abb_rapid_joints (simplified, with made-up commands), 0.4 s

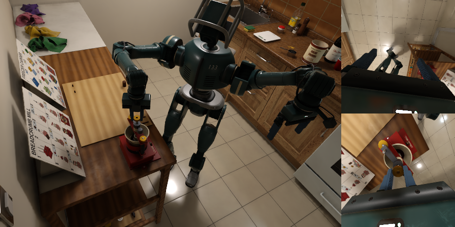R joints 107 24 -89 73 -77 101 -159, 530 -116 271, 0 1 -100, -50 86 1, 28. L joints 150 49 -131 65 -61 113 -125, 438 432 433, 0 1 -100, 72 -69 0, 110. Torso joints 407. Base. Camera 1095 266 989, -66 -27 -71, -47 88 10
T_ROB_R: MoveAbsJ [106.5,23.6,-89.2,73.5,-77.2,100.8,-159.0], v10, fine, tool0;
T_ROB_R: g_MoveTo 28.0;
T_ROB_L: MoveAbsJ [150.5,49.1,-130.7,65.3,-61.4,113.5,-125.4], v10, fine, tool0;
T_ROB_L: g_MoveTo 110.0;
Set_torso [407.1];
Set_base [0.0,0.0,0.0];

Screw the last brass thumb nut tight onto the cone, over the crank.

T_ROB_R: MoveAbsJ [105.8,24.0,-89.4,74.5,-77.7,100.0,-158.5], v30, fine, tool0;
T_ROB_R: g_MoveTo 0.0;
